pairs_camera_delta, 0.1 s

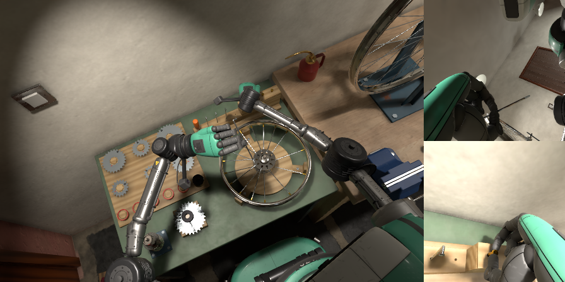R 127 -149 1217, 11 39 92, 3 -92 39, 0, tips 18 35 106, 19 55 108, 6 44 65, -9 41 58, -21 40 53. L 87 -2 795, 95 -24 21, -23 -7 97, 0, tips 17 -39 106, 19 -52 108, 7 -44 65, -10 -42 57, -22 -42 52. Base. Camera 1181, -11 -39 -91

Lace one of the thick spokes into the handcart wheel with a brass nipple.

R: position x=-1 y=-4 z=-10 thumb thumb_x=+1 thumb_y=+3 thumb_z=-2 index index_x=+1 index_y=-4 index_z=-2 middle middle_x=+0 middle_y=+1 middle_z=-1 ring ring_x=-1 ring_y=+1 ring_z=-1 little little_x=+0 little_y=+0 little_z=-1 | L: position x=-17 y=+4 z=+36 rotation rx=-1.8 ry=-14.7 rz=+4.8 thumb thumb_x=+0 thumb_y=-4 thumb_z=-2 index index_x=+0 index_y=+3 index_z=-1 middle middle_x=+0 middle_y=+0 middle_z=+0 ring ring_x=+0 ring_y=+0 ring_z=+0 little little_x=+1 little_y=+1 little_z=+1 | base forward=+0 left=+0 turn_left=+0.0
